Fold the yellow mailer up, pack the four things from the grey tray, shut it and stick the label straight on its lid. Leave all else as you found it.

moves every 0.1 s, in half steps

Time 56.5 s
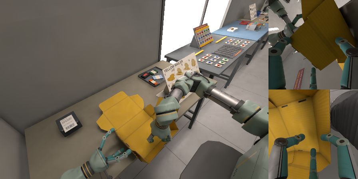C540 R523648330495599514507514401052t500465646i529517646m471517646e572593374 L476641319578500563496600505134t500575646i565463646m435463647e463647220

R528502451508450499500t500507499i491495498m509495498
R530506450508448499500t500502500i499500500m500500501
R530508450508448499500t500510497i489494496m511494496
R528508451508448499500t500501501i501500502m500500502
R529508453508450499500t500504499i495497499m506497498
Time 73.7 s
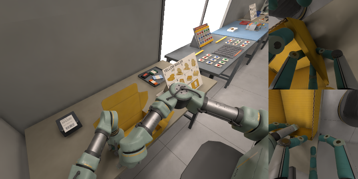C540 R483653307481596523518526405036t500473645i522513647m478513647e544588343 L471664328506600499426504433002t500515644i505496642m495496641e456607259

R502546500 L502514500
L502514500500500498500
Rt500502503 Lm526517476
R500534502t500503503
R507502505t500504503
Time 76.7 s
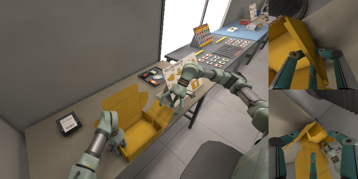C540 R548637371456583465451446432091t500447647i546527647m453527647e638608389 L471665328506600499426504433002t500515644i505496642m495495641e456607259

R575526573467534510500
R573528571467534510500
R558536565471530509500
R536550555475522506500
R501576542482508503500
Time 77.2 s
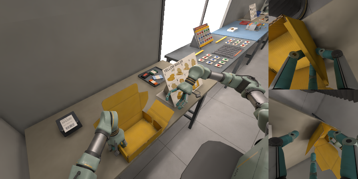C540 R559644384444572459443431456091t500447647i546527647m453527647e656614384 L471665328506600499426504433002t500515644i505496642m495495641e456607259

R472592529490498502500
R466576516496494501500
R477546506
R490516500502498500500
R498502498
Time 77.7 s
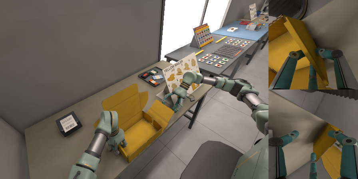C540 R555656387445570456445429456091t500447647i546527647m453527647e651620384 L471665328506600499426504433002t500515644i505496642m495495641e456607259

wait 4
R498498498
hold
hold
R468492493498500502500t500498500i502501500m498501500
R441486486495500507500t500495500i504502500m496502500
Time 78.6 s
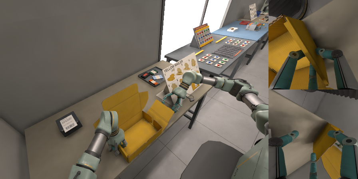C540 R553655387444570456445429456093t500446647i547527647m452527647e651620384 L471665328506600499426504433002t500515644i505496642m495495641e456607259

R425474474487500516500
R425466464478500526500t500496500i504502500
R431464453473500535500t500497500i503502500m497502500
R433466448470500539500t500497500i503502500m497502500
R432472446472500537500t500496500i503502500m496502500
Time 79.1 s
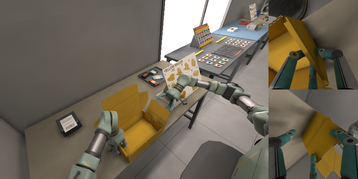C540 R538649379433551446460414468104t500440647i552530647m448530647e643627385 L471665328506600499426504433002t500515644i505496642m495495641e456607259

R432478444473500535500i503502500
R432486446478500528500t500496500i504502500m496502500
R433492450482500523500
R435496452483500519500t500496500i505503499m496502499
R438500456488500514500i505503499
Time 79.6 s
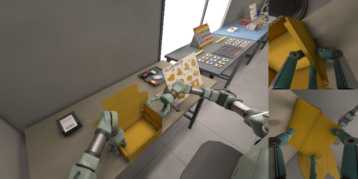C540 R524646368426530440477405482115t500434647i557532647m443533647e635638382 L471665328506600499426504433002t500515644i505496642m496495641e456607259

R449498462500500500500t500497500i506504499m497502500
R459498470515500483500t500498500i505504499
R467498475525500469500t500498500i502502500m498502500
R472500478530500462500t500500499i498499500m500501500
R472504480532500460500
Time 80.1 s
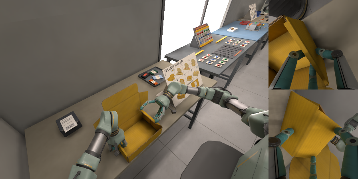C540 R517647363431546444464411471122t500432646i561535646m440534647e627634385 L471665328506600499426504433002t500515644i505496642m495495641e456607259

R475508482532500460500t500502500i496498500m503499500
R477512486530500461500t500505501i494497502m506497501
R480514487530500462500t500512501i486492502m514492501
R484514490527500465500t500515501i481489502m519489502
R487516492525500469500t500507501i491494501m509494501
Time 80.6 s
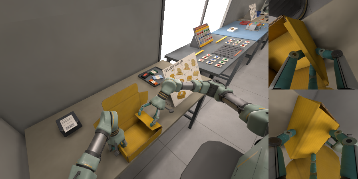C540 R513651361446572456444431455097t500440647i547527648m453528648e615621388 L471665328506600499426504433002t500515644i505496642m495495641e456607259

R489516494524500472500t500504500i499499500m501499500
R488516492522500474500
R491516493520500474500t500507499i498499499m502499499
R493516495518500477500t500507500m504498499
R495516497517500479500t500507500i495497499m505497499
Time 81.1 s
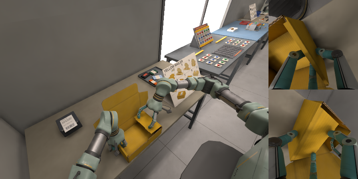C540 R512654361459585467434447447093t500444647i546527647m454527647e606612388 L471665328506600499426504433002t500515644i505496642m495495641e456607259

R498514498515500483500t500508500i495496499m506496499
R498514498514500486500t500508500i495496500
R500514498512500486500t500508500i494496500m505496500
R498514500510500486500t500508500i494496500m505496500
R498512500508498487500
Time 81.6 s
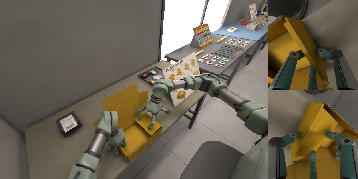C540 R512657361470592476428462443078t500451647i540524647m461523646e600607387 L471665328506600499426504433002t500515644i505496642m495495641e456607259

R498512502506498487500
R500512502506498489500
R500512502506500489500t500509499i494496499m507495499
R502512502506500489500t500510499i492495499m508494499
R502512502506500487500t500511498i491494498m510493498
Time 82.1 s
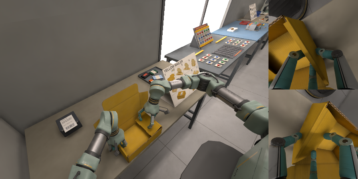C540 R513658362477595481425470441068t500456646i535521646m465522646e595604386 L471665328506600499426504433002t500515644i505496642m495495641e456607259

R503512504504498489500t500512498i491494498m510493498
R503510504504498489500t500513498i491494498m511492498
R503510504502498489500t500513498i491494498m510492498
R503508504502498489500t500513498i491494498m510492497
R500508502503498491500t500514497i491494497m510492496
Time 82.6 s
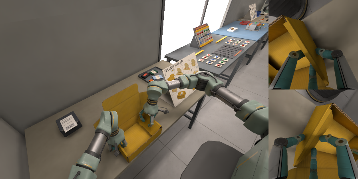C540 R514660363486598484423479440042t500466645i522514644m477515644e592602385 L471665328506600499426504433002t500515644i505496642m495495641e456607259

R500508502503498491500t500515497i491494497m510492496
R500508502503500491500t500515496i491494497m510492497
R500508502501500494500t500515496
R500508502499498496500i494496498m506494498
R502506502497498496500i497498499m503496499
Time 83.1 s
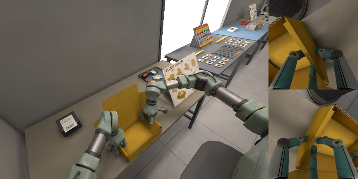C540 R515661364491599486422484440024t500473645i513509641m487510642e589601384 L471665328506600499426504433002t500515644i505496642m495495641e456607259

R503506504i498498499m503496498
R503506504t500512496i496496498m506495497
R503506504498498498500t500513495i494495496m508493495
R505506503i493494495m509493494
R505506503496500499500t500516494i488492493m512491493
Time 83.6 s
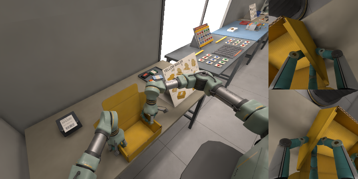C540 R516662365493599485422486439016t500478643i510509640m491509640e589600384 L471665328506600499426504433002t500515644i505496642m495495641e456607259

R505506505494500501500t500517494i488491493m511490493
R507506507492500503500t500517494i489489493m510489494 Lt500481489i478514482m520513483
R507506507491500506500t500518493i490488493m510487493 Lt500493497i492505495m508505495
R509508507491500508500t500519492i488485491m512485491 Lt500501500i501500500m499500500
R510508509491500508500t500520491i486484489m513484489 Lt500502500i502499500m499499500
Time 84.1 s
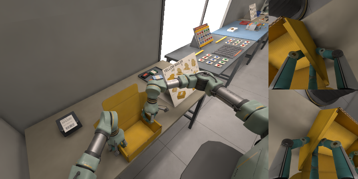C540 R516662366490598481422481440013t500481644i507510641m494511641e592602385 L471665328507600499426505433006t500516644i506495643m494494642e456608259

R512510508489500508500t500520490i485482487m514483487 Lt500503500i502499500m498499500
R512512510489502510500t500520490i485481486m515481486 L502504500t500504500i503499500m497499500
R513512508489502510500t500521489i484480484m515481485 Lt500514502i517492503m483493503
Ri483480483m516480484 Lt500512502i522490503m478491504
Rt500522488i483479482 Lt500508502i523489503m476490504
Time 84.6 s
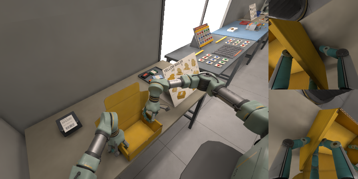C540 R517662367485596476423473442013t500483644i507511641m494512641e597605387 L471666328507600499426505433039t500529646i523486645m478486645e456608259

Rt500523487i482479482m517479483 Li509496501m486494502
R506512501i481478481m517479482 Lt500501501i501500501m498499501
Rt500524486i481478480m518478481 Lm503502500
Rt500525485i480477479 Lm504502500
Rt500513494i488489491m511490492
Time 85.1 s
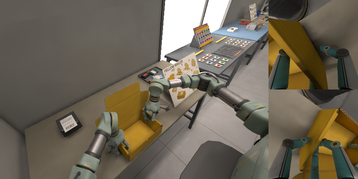C540 R517662367484596476423473442013t500483644i507511641m494512641e597605387 L471666328507600499426505433047t500531647i528484647m472484646e456608259

Rt500500501i499500500m501500500 Li499500500
Rt500498500i501500500m499500500 Lm501500500
Rt500496500i503500500m497500500
Rt500495500i503500500m496499500
Ri503500500m496500500
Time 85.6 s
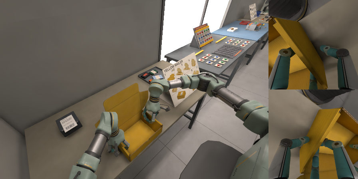C540 R518663368485596476423473442020t500478644i509514642m492515641e597605387 L471667328507600499426505433046t500531647i527484647m473484646e456608259

Rt500497500i503500500
Ri503500500m496499501
Rt500499500
Rt500501500i502499501 Lm500501500
Rt500502500m497498501
hold
R498498498502498500500t500496502i511500503m487501504 Lm500502500
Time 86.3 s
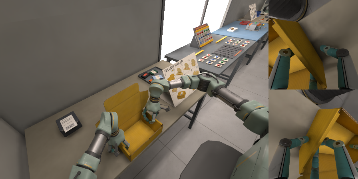C540 R518663367485596475423473442024t500477644i512514642m490515641e598606387 L471666328507600499426505433046t500531647i527484647m473484647e456608259

R491494495508496497500t500493502i515502504m481500505
R485492492511494494500t500489502i519504504m477502505
R482490491515494493500t500493501i515502503m480502503
R482490491515494493500t500494501i507502501m482501502
R486490490513494494500i501501500 Li500501500
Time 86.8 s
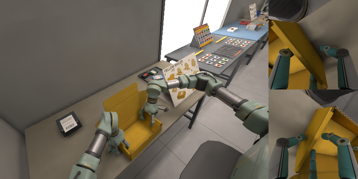C540 R515662367488598481424479438057t500467646i532517647m465519647e592603385 L471666328507600499426505433046t500531647i527484647m473484647e456608259

R488490492508496499500t500495500i500502500m490501500
R493490493503498504500m495501500
R497492492499500506500t500495499i503502500m496501499 Lm501500500
R499492494497500509500m499500499
R499492494495500509500t500495500i504503500m499501499
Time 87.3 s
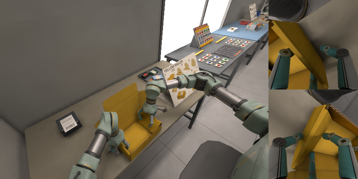C540 R513661365487598484426480436070t500459646i534519647m456520647e591601385 L471666328507600499426505433045t500531647i527484647m473485647e456608259

R499492494495500509500t500496500i503502500m500501500
R499492494495500509500t500494500i505503500m499502500
R499492492497500509500t500498500m500502500
Rt500503500i501500500m505501500
R502498498500500500500i499499500
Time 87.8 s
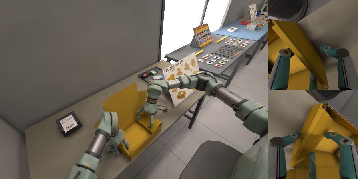C540 R513660364482597481427474437078t500453647i538522647m456523647e593603386 L471666328507600499426505433045t500531647i527485647m474485647e456608259

R504502501501500496500t500501500i499499500m502501500
R505504503503500491500t500510498i486492497m513493498
R505504503505500491500t500522495i472484490m528483492
R505504503504500489500t500535488i459476478m542475481
R503502504505500491500i469481481
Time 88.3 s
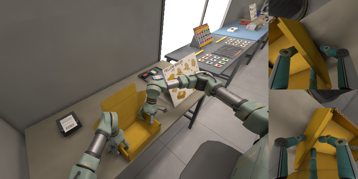C540 R513661365486598483426478436027t500473643i514509639m483511640e592602385 L471667328507600499426505433045t500531647i527485647m474485647e456608259

R505502503505500491500t500524491i480487489m520488490
R505502503505500491500t500509497i497495499m501496500
R505502503t500498501i508502504m491503504
R507502505501500494500t500500499i505500502m493501503
R507502507499500496500t500502498
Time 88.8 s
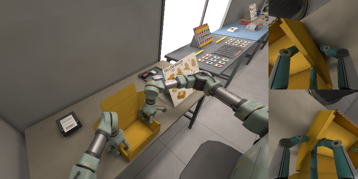C540 R514662366491599485425484436019t500474644i509508638m488509639e589601384 L471666328507600499426505433045t500531647i527485647m474485647e456608259

R509500507t500467504i507501506m495501505
R509502505498500498500t500474505i493493499m510492497
R509502507497500496500t500494502i480486487m522485486
R509502505t500518497i475484480m526483480
R507502507t500512498i486491490m513491491
